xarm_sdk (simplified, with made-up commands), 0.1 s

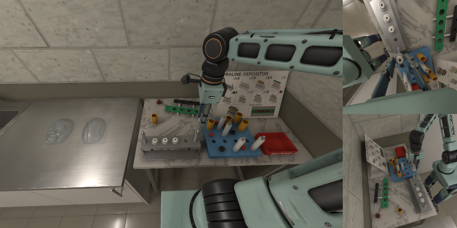R 334 -4 255, 1 -1 -100, 99 -10 1, 34. Base. Camera -1 132 647, 68 -2 -74, -3 -100 0
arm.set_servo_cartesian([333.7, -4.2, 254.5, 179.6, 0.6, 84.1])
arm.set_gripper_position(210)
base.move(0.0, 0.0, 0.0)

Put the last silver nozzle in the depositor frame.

arm.set_servo_cartesian([332.1, 36.8, 226.5, 179.6, 0.1, 88.6])
arm.set_gripper_position(164)
